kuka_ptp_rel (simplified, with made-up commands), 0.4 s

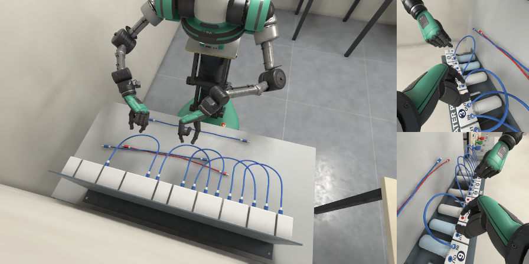R joints 45 46 -35 100 65 -48 -69, 621 -183 236, 78 -9 -62, 12 99 1, 15, tips 15 26 124, 15 68 125, 6 43 74, -10 40 66, -22 39 60. L joints 50 27 -42 98 44 -54 -56, 621 43 235, 77 8 -63, -10 99 0, 15, tips 15 -25 124, 15 -68 126, 6 -43 74, -10 -40 66, -22 -39 60. Torso joints 302. Base. Camera 955 199 1022, -43 -14 -89, -26 96 -2

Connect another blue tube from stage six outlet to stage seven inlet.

R: PTP_REL {A1 1.23, A2 -6.45, A3 -3.34, A4 2.09, A5 -17.52, A6 -5.53, A7 18.93}
R: GRIP(14.7)
L: PTP_REL {A1 -3.84, A2 7.17, A3 4.29, A4 3.37, A5 -0.85, A6 -2.03, A7 5.61}
L: GRIP(15.5)
